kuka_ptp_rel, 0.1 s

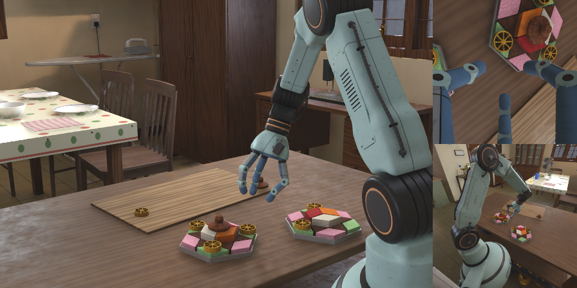R joints 127 30 110 37 60 -70, -211 -410 106, 37 -14 -92, 12 -97 19, 57, tips 0 -37 146, 31 18 147, -32 18 147. Torso joints 154. Base. Camera 846 243 551, -78 -57 -25, -59 81 -1

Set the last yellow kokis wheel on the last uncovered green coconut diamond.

PTP_REL {A1 -2.31, A2 1.36, A3 -3.20, A4 0.66, A5 0.12, A6 3.48}
GRIP(56.7)
